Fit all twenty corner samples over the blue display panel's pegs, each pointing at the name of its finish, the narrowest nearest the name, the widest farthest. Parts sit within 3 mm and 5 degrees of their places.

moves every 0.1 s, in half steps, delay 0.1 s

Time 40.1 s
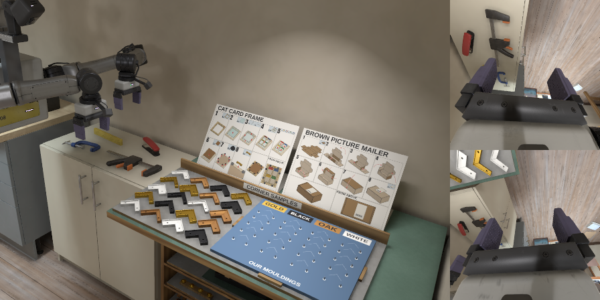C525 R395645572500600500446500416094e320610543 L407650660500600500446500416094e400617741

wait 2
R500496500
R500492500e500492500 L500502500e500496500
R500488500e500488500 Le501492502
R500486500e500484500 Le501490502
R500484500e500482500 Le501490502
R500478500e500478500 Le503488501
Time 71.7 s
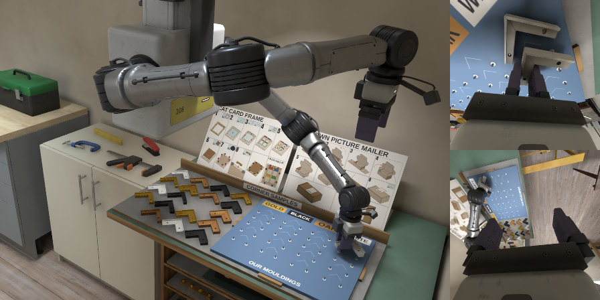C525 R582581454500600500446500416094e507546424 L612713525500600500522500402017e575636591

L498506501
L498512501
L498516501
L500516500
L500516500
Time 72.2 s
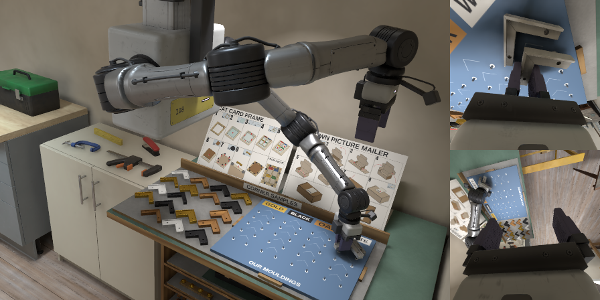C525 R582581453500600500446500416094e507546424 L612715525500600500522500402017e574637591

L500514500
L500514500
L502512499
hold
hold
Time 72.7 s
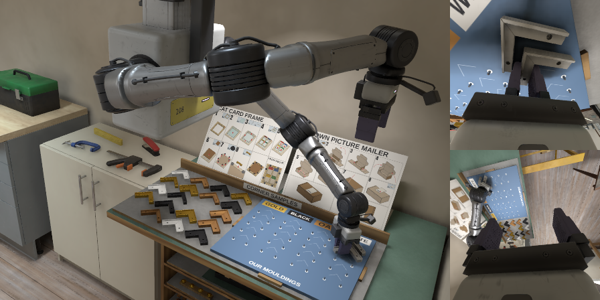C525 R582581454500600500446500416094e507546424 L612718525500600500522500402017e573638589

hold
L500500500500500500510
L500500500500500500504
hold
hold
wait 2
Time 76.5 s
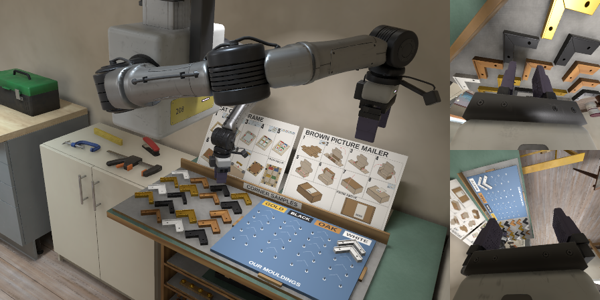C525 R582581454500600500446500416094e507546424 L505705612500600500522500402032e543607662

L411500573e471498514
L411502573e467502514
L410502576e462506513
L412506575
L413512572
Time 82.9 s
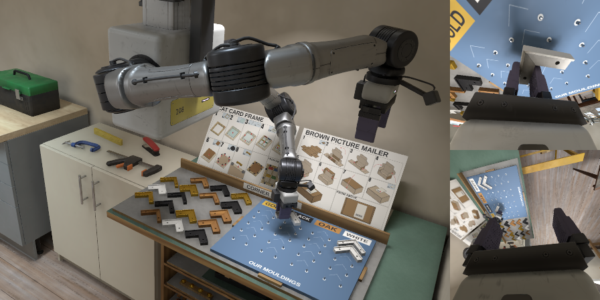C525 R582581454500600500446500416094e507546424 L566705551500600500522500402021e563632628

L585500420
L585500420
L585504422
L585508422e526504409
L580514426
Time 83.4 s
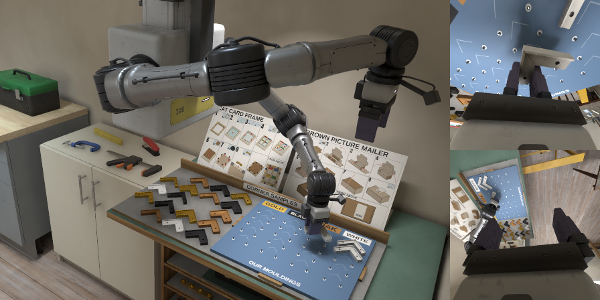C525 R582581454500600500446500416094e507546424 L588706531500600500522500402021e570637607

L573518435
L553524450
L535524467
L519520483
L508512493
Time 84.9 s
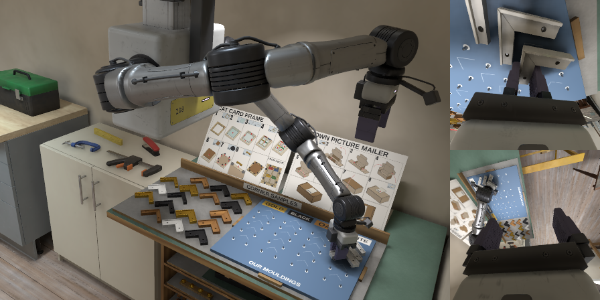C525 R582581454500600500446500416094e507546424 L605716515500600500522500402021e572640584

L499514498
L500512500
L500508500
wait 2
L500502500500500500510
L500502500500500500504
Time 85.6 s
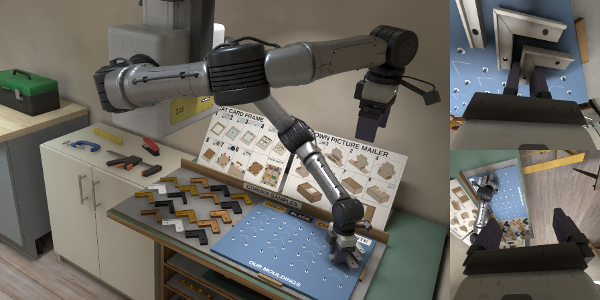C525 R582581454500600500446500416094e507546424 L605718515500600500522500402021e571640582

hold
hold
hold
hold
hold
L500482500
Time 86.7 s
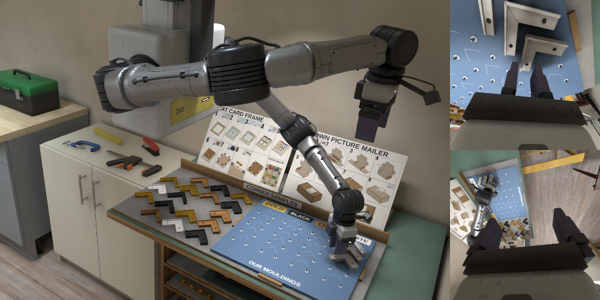C525 R582581453500600500446500416094e507546424 L603709516500600500522500402025e573638587

L403484527
L390494530501500502500
L386500531
L386502531e475514545
L386502533
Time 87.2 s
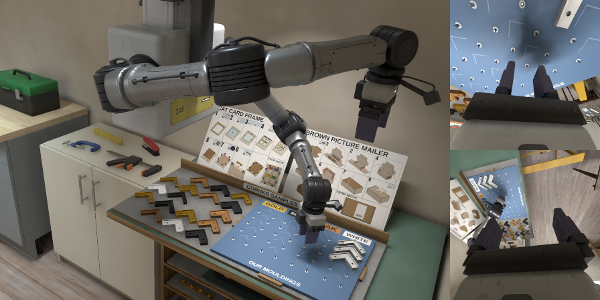C525 R582581453500600500446500416094e507546424 L577705523500600500522500402036e568641601

L388500532
L386500531
L386502531
L386502533e464520523
L388500532e462520519
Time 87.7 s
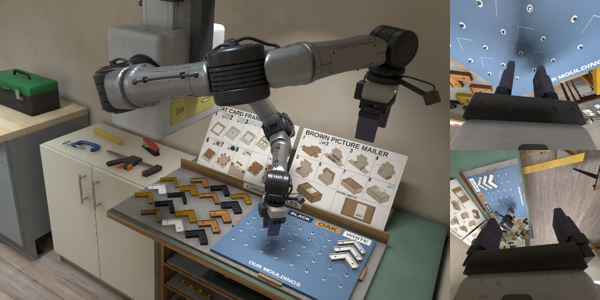C525 R582581453500600500446500416094e507546424 L548705531500600500522500402036e560646610

L388500532e457524517
L386500531e452526514
L384500532e450526513
L386500531e444526511
L388502532e440528510
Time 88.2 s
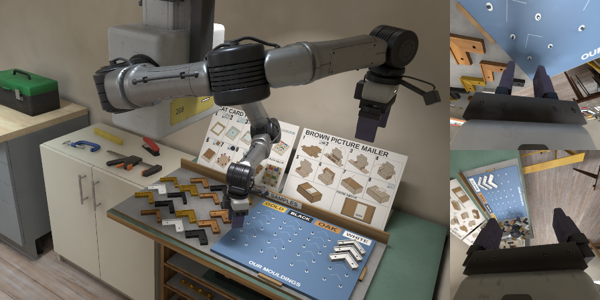C525 R582581454500600500446500416094e507546424 L518705538500600500522500402036e548651614

L386500533e437528509
L386500531e435526508
L386500531e430522507
L388506530e428520506
L388512532e428518506
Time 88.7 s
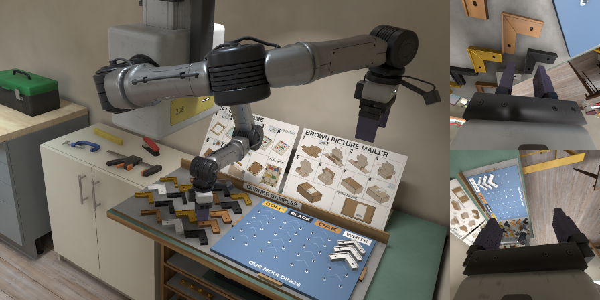C525 R582581454500600500446500416094e507546424 L489705546500600500522500402036e532658617

L394520530e432514504
L403524527e437512503
L427528521e452508502
L452528514e468504500
L475522508
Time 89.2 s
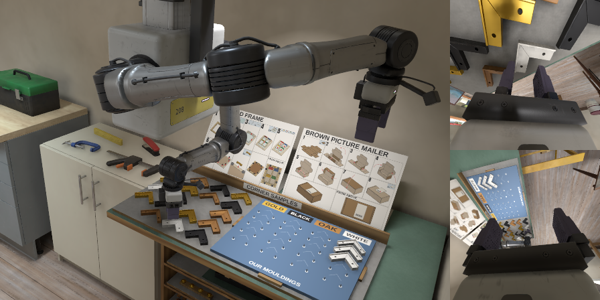C525 R582581453500600500446500416094e507546424 L465711553500600500522500402036e516662618

L491514503
L498506501
L500502500
L500502500
hold
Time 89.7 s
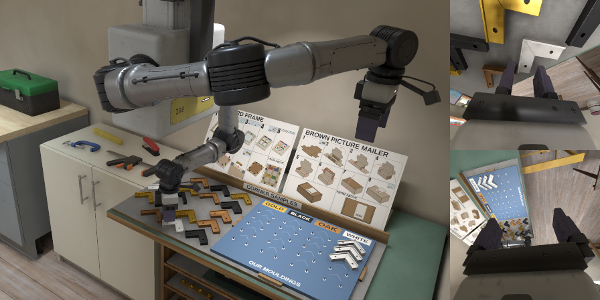C525 R582581453500600500446500416094e507546424 L463714553500600500522500402036e513662618

hold
hold
L499510498
L499520496
L499528496
L499528498
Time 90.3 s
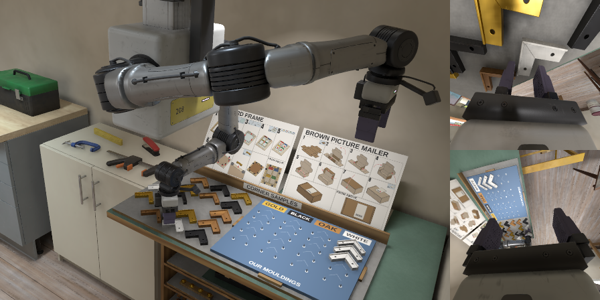C525 R582581453500600500446500416094e507546424 L463717553500600500522500402036e513662617

L500526500
L500518500
hold
L500502500
hold
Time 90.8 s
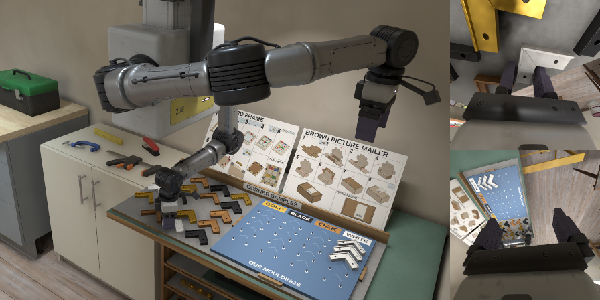C525 R582581454500600500446500416094e507546424 L463721553500600500522500402036e512662617

L500500500500500500464
L500500500
hold
hold
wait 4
L500482500e506500498
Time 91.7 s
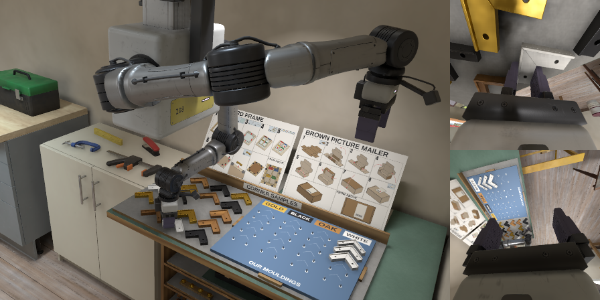C525 R582581454500600500446500416094e507546424 L463721553500600500522500402025e512662617

L502464499e506500500
L508452497e508498504
L515448495e510498503
L541448484e525496498
L567456475e542496494
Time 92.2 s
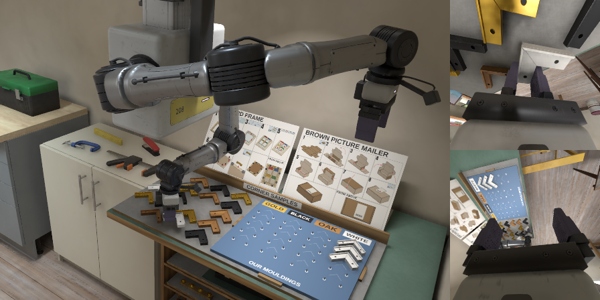C525 R582581454500600500446500416094e507546424 L464712553500600500522500402025e514662617

L592470466e556494489
L603482462e563492487
L606492459e566488484
L606498459e566486484
L606500459e564484482
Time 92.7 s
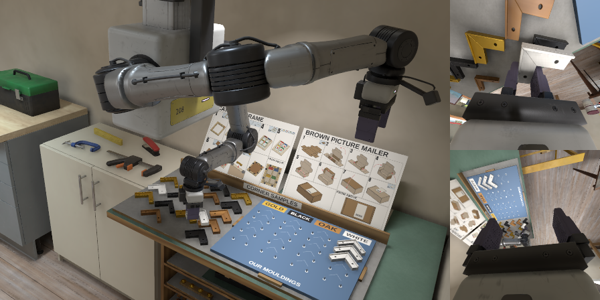C525 R582581454500600500446500416094e507546424 L487705544500600500522500402025e528660615

L609502460e562482483
L606500459e559480482
L608500458e557480480
L606500459e554480479
L607500461e552480478
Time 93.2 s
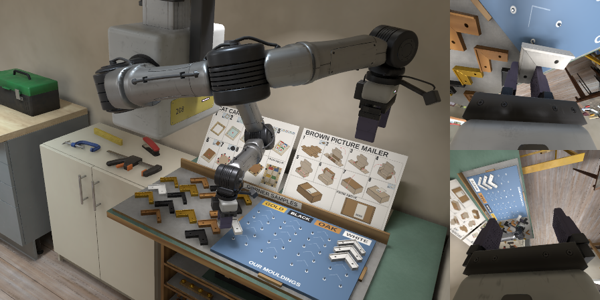C525 R582581454500600500446500416094e507546424 L514705534500600500522500402025e544655610

L607500461499500498500e547478477
L609500460e544478474
L608500458e543478472
L606500459
L606498459
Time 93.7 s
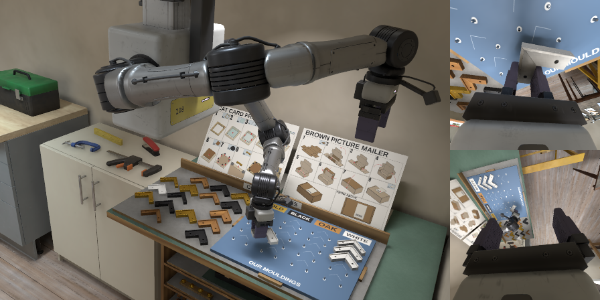C525 R582581454500600500446500416094e507546424 L543705524500600500522500402025e557650604

L606500459
L606500459
L606500459e536478456
L607502461e534476452
L607506461
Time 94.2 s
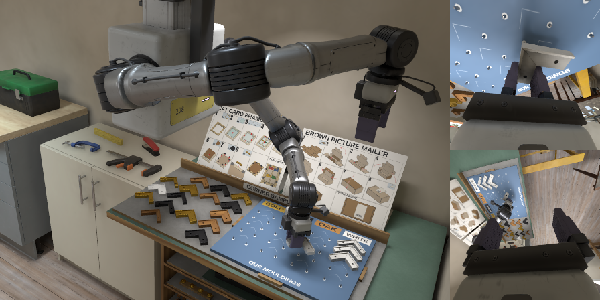C525 R582581453500600500446500416094e507546424 L570705514500600500522500402025e565645594

L599514462
L588520466
L569524474
L547524484
L523520492
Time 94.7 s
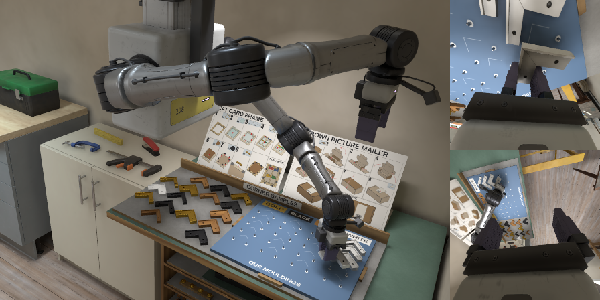C525 R582581453500600500446500416094e507546424 L595709505500600500522500402025e570641580

L509512497
L502506499
hold
hold
hold
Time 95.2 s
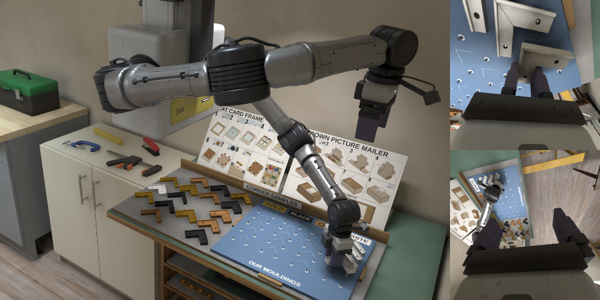C525 R582581454500600500446500416094e507546424 L598712504500600500522500402025e570641577

L500500500
hold
L500502500
L499506498
L499512498501500502500
L500514500
L500516500
L500516500
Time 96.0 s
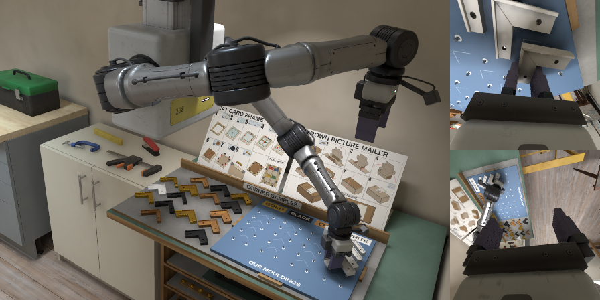C525 R582581453500600500446500416094e507546424 L598714504499600500522500402025e569642575

L499516498
L500514500
L500512500
hold
L500502500
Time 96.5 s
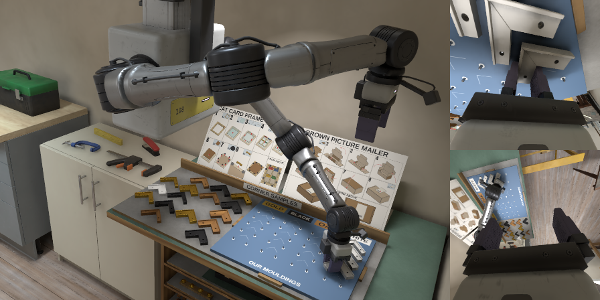C525 R582581454500600500446500416094e507546424 L598718504499600500522500402025e568643574

hold
hold
L500502500502500499510
L500502500502500499504
hold
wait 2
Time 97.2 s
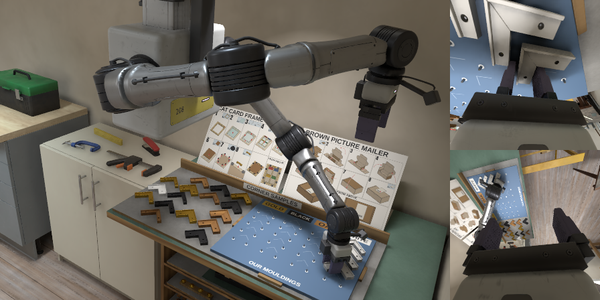C525 R582581454500600500446500416094e507546424 L598719504500600501522501402035e568643573

hold
hold
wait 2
L500482500
L498464501
L496452506e518486528
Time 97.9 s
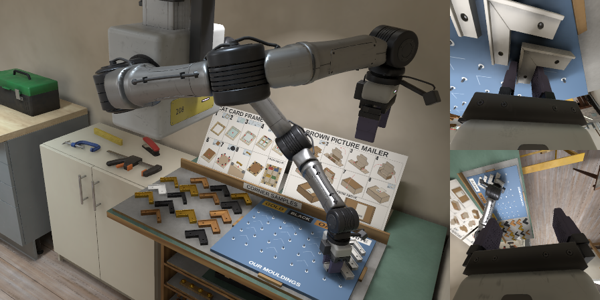C525 R582581453500600500446500416094e507546424 L597718503500600501522501402029e568643574

L487452511e518486534
L465456527
L440466542500500500511
L418482558
L410494563
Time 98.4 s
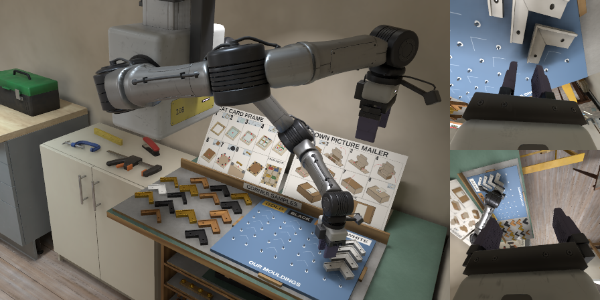C525 R582581453500600500446500416094e507546424 L591706508500600501522501402029e571641585

L405502567
L405502567e477506575
L405502567e476502572
L406500566e472502567
L405502567501502502500e470502565
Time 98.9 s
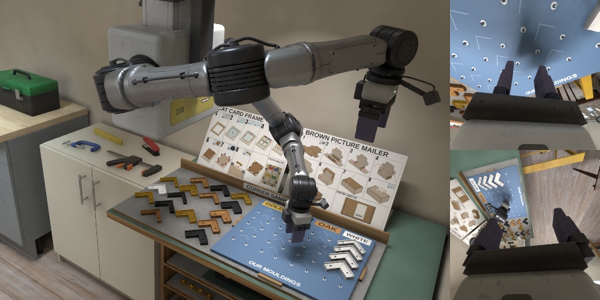C525 R582581454500600500446500416094e507546424 L567705525501600501522500402040e565643605

L405502567e468500562
L406500566e466500560
L406500566e465500559
L405502567e464498555
L405502567e463496553
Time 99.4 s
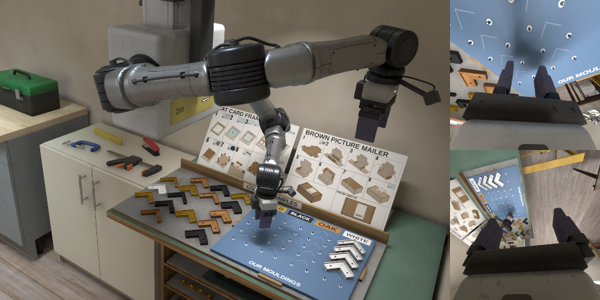C525 R582581453500600500446500416094e507546424 L542705542500600501521501402040e556644621

L406500566e461496552
L406500566e458496550
L405500567e457494548
L406500564e456494545
L408500565e454494545
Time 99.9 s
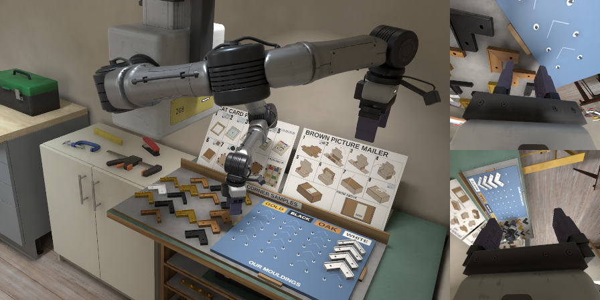C525 R582581454500600500446500416094e507546424 L517705559500600501521501402040e545642634

L406500566e454492543
L405500567e453490542
L405502567e452488538
L405502567e451488536
L405500567498502501500e450488534
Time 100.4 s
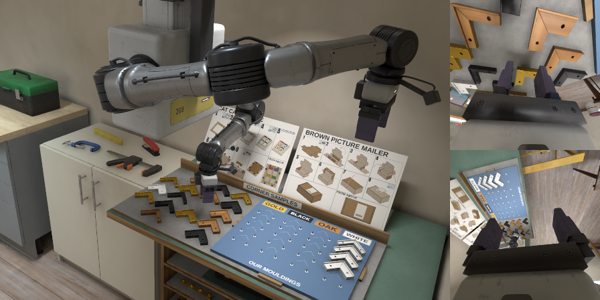C525 R582581453500600500446500416094e507546424 L493705576500600501521501402040e533640644

L406500566e450488532
L406500566e449486530
L406500566e449488524
L405500567e448488522
L405504567e449492518
